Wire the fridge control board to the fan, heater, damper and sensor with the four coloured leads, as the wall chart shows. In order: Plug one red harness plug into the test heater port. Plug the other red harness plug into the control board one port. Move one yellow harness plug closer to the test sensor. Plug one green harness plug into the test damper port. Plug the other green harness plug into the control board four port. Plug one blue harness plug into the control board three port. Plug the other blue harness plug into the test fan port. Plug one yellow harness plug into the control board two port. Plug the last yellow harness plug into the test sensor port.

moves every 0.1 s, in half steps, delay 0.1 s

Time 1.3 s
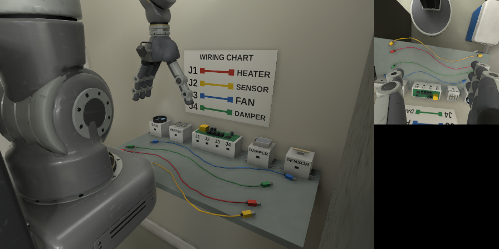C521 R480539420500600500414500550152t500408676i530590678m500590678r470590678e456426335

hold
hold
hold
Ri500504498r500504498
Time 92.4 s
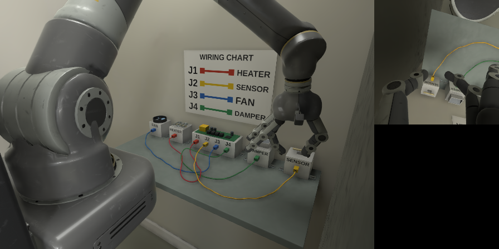C521 R573573388514599510409509541039t500468676i530621661m500530678r470624658e481451385

hold
Ri500504496
Ri500503497
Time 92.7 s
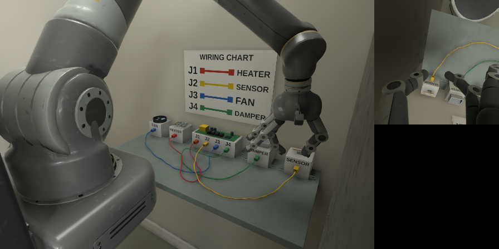C521 R573573388514599510409509541039t500468676i530621661m500530678r470624657e481451385

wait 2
Ri500503497
hold
Ri500503497
Ri500503497
Ri500503497
Ri500503497
Ri500503497
hold
Ri500505496
Ri500506495
hold
Ri500505496
Ri500505496
Ri500505496
Ri500504497
done
